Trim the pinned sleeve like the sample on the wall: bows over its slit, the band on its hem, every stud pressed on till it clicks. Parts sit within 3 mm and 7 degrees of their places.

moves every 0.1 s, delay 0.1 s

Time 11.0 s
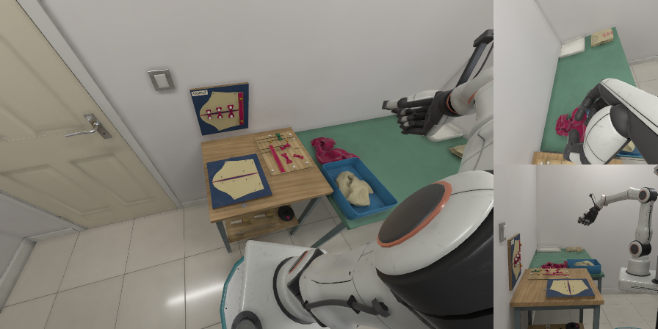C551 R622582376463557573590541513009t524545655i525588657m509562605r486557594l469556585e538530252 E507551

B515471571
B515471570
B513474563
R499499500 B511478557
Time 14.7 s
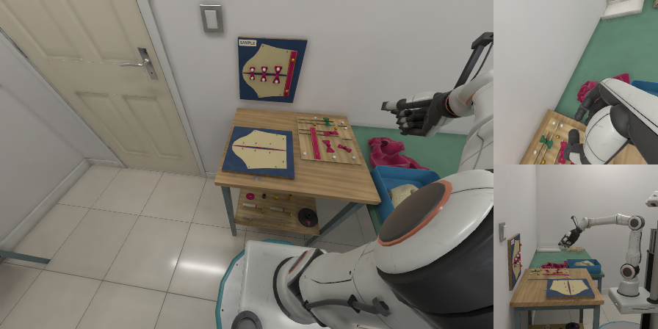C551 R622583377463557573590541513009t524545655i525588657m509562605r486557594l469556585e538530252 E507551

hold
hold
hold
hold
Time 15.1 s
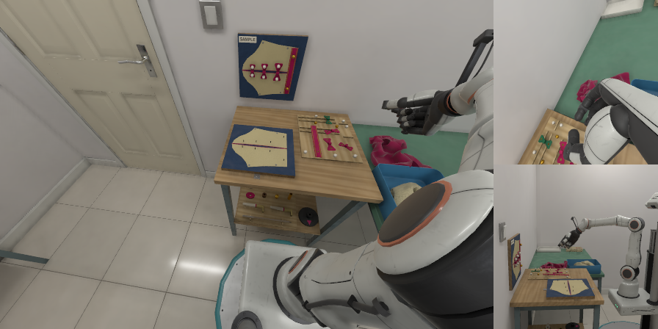C551 R622582377463557573590541513009t524545655i525588657m509562605r486557594l469556585e538530252 E507551

hold
E488491
E464474
E437455
E425446
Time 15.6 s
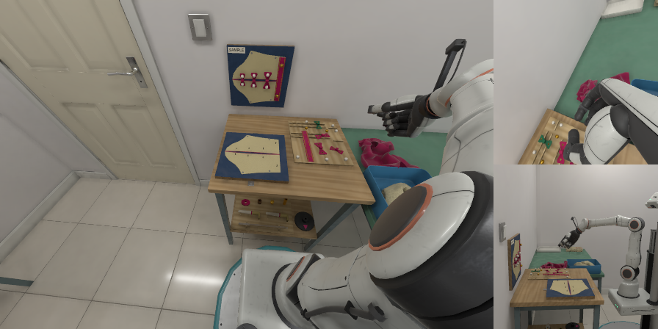C548 R609584386457557570589541521009t524545655i525588657m509562605r486557594l469556585e536531255 E502548

E434453
hold
hold
hold
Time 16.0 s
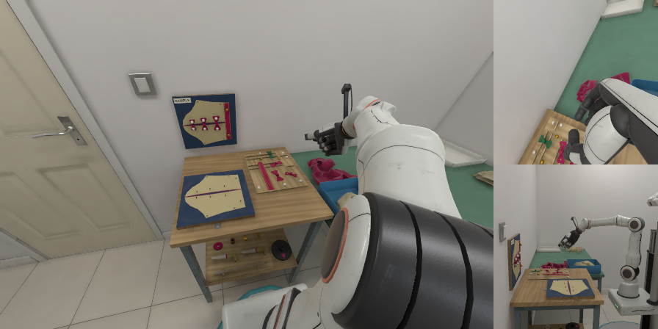C537 R566588406441557557581541543009t524545655i525588657m509562605r486557594l469556585e529535261 E487537

hold
hold
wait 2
R498509498
R496519497500499498500
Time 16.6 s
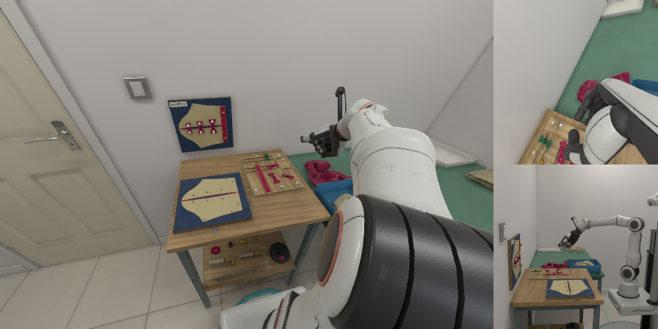C537 R563588407440557556580541544009t524545655i525588657m509562605r486557594l469556585e528535262 E486537

R495522497498493492500
R494520498495488486500
R494519500494484482500
R493520500493482479500
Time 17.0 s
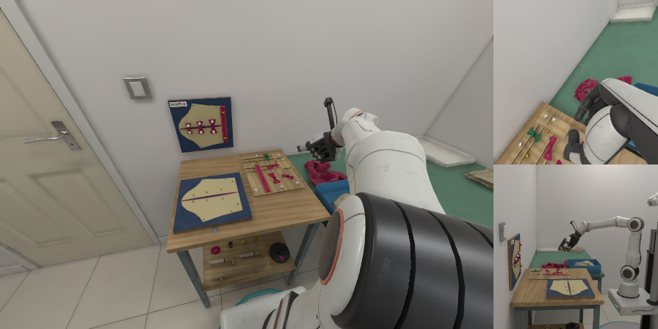C537 R561598406443569545579531553009t524545655i525588657m509562605r486557594l469556585e529535262 E486537

R494520500493481478500
R493519500493481478500
R492519500493481478500
R491520500493481478500
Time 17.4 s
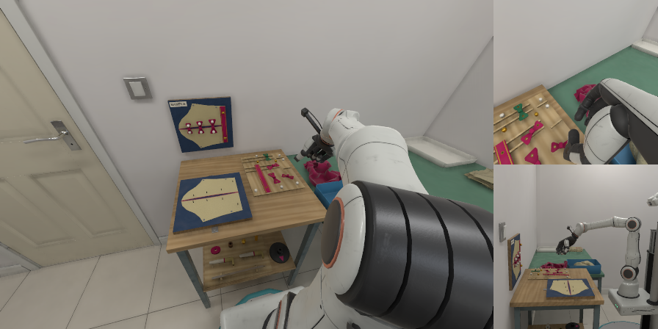C537 R559608404460589522568513572009t524545655i525588657m509562605r486557594l469556585e531535266 E486537

R491520499494481479500
R490521498494482479500
R489520497494484481500
R490518497495486485500
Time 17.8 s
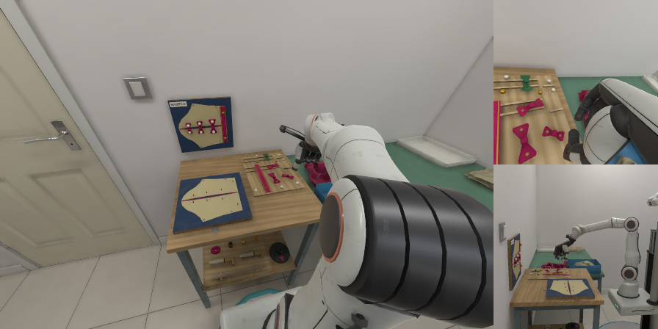C537 R557618403487599505547502588009t524545655i525588657m509562605r486557594l469556585e531535269 E486537

R492515496497491491500
R493512496499496495500
R496506497
hold
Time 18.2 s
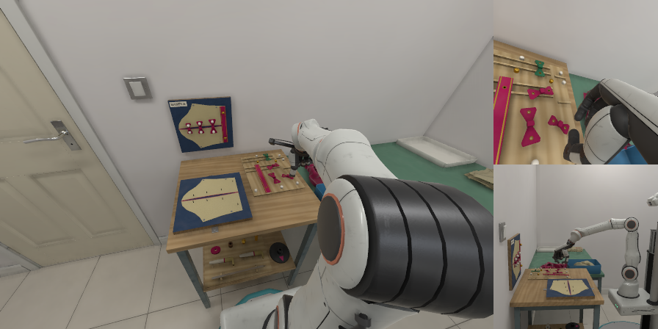C537 R554624401500600500537500593009t524545655i525588657m509562605r486557594l469556585e531535270 E486537

hold
hold
hold
R497511506500499501500
R494521512500498501500
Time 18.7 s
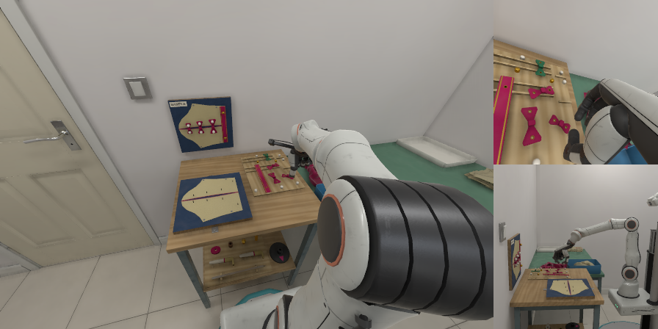C537 R554625402500600500537500593009t524545655i525588657m509562605r486557594l469556585e531535270 E486537

R494521511499498501500
R496514507500499501500
R498510504
R499509501
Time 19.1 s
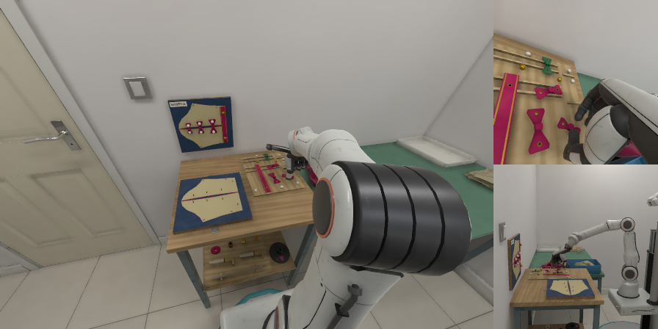C537 R552633406499600499534501594009t524545655i525588657m509562605r486557594l469556585e532536276 E486537

R499508499
R500506499
R500503499
hold
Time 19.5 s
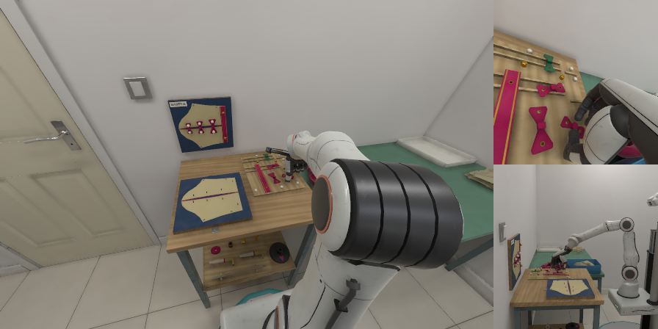C537 R551637406498600499535501594009t524545655i525588657m509562605r486557594l469556585e532536278 E486537

hold
Rt500503500i500497500
Rt500505500i500494500
hold
Rt500503500i501494500
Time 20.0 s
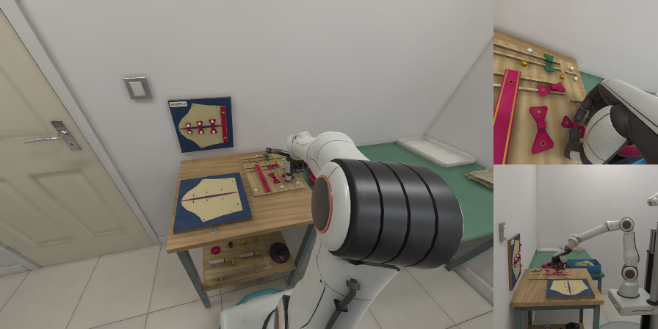C537 R551637406498600500535501594003t525549655i525585657m509562605r486557594l469556585e532536278 E486537

Rt500498500i501497499
Rt500501499i500497498m500500499r500500499l501500499
Rt501505497i501495496m500500496r500500496l501500496
Rt501509496i501493496m500500495
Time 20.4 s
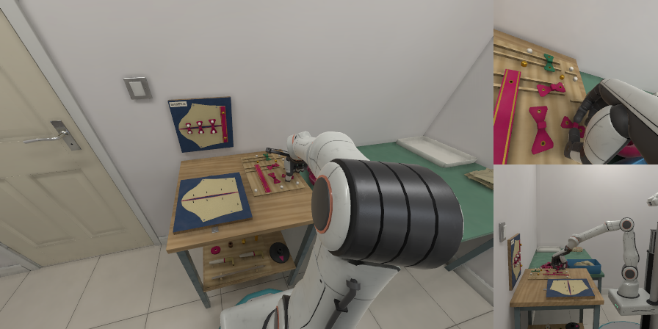C537 R551637406498600500535501594002t524548655i526582656m509562605r486557593l470556584e532536278 E486537

Rm500500495r500500496l501501496
Rt501508497i501492497m500500495r500500496l501501496
Rm500500496r500501496
Rm500500496r500501496l500501497
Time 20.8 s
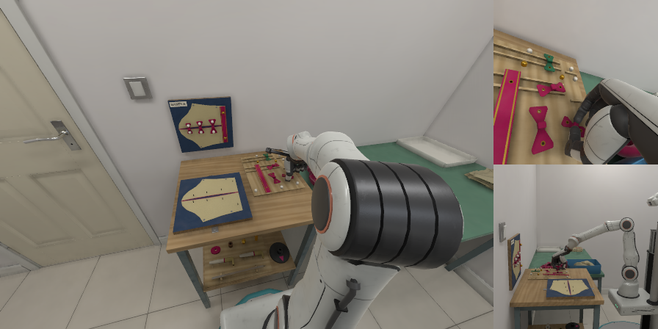C537 R551637406498600500535501594000t525551653i526580656m509562598r486557587l470557578e532536278 E486537

Ri501492497m500500496r500501496l500501497
Rt500508497m500500496r500501496l500501497
Rm500500496r500501496l500501497
hold
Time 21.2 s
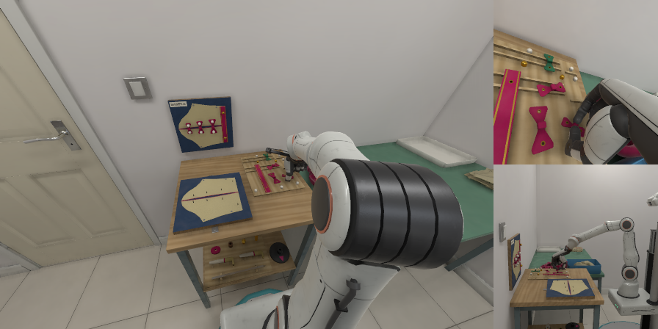C537 R551637406498600500535501594000t525551653i526579656m509562593r486558582l469558575e532536278 E486537

R500499499t501508497m500502498r499502498l500501498
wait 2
Rm500501499r500502499
hold
R500494500
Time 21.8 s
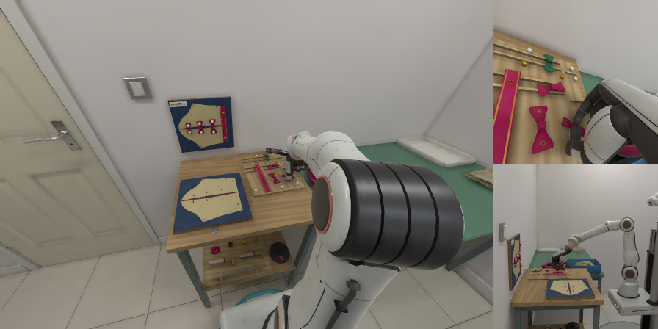C537 R551637406498600500535501594000t524552654i526579656m509564589r486561579l469559572e532536277 E486537

R500485500
R490477496500495500500
R474473489500488500500
R459472484500481500500
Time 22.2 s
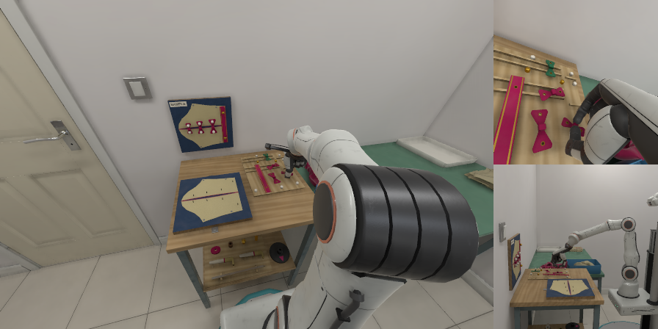C537 R548630405499600500530501596000t524552654i526579656m509564589r486561579l469559572e532536275 E486537

R449475480500474500500
R445482479499470500500
R443486479499468501500
R441489478499466502500
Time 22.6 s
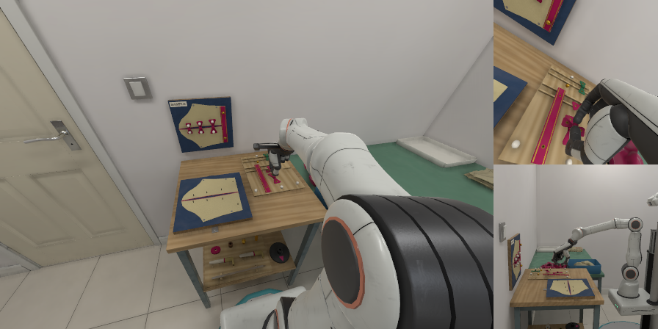C537 R526620396501600499490501600000t524552654i526579656m509564589r486561579l469559572e530535264 E486537

R440492478499464502500
R440495478499463502500
R442497478499464502500
R440499477499463503500
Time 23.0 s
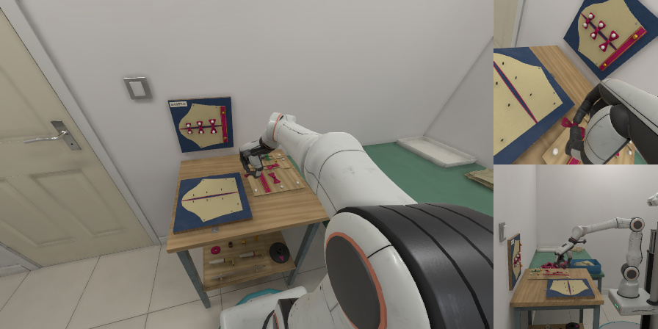C537 R500617387502600500440501580000t524552654i526579656m509564589r486561579l469559572e531535262 E486537

R440501478499463502500
R441504478499464502500
R441506478498465502500
R442508478498468502500
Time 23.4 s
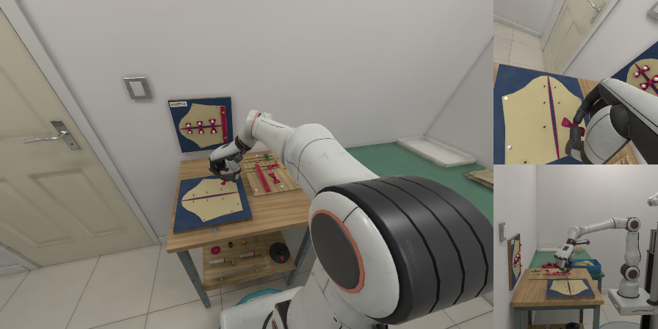C537 R474618377502600501407502536000t524552654i526579656m509564589r486561579l469559572e530535269 E486537

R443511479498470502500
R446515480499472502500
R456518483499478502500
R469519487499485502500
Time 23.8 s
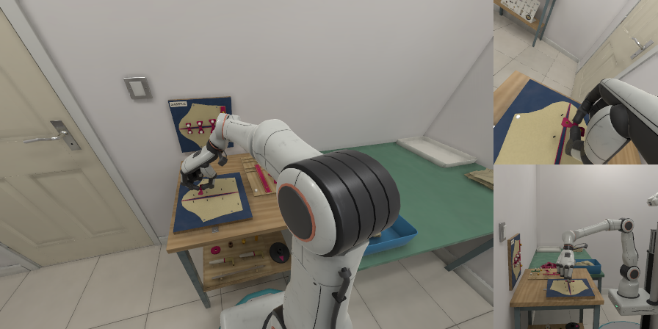C537 R450623368502600501400502493000t524552654i526579656m509564589r486561579l469559572e524537282 E486537

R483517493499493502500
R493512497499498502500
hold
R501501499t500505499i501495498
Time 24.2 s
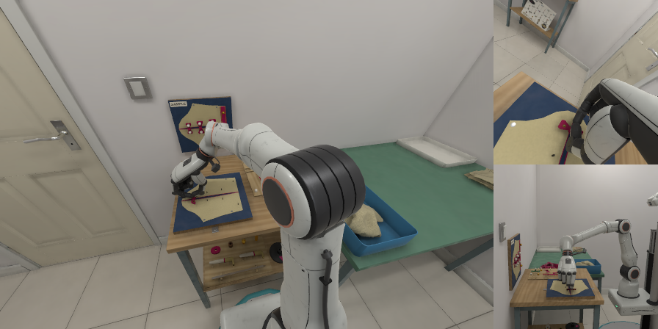C537 R443629365501600500402501482000t525557652i527575654m509564589r486561579l469559572e520539288 E486537

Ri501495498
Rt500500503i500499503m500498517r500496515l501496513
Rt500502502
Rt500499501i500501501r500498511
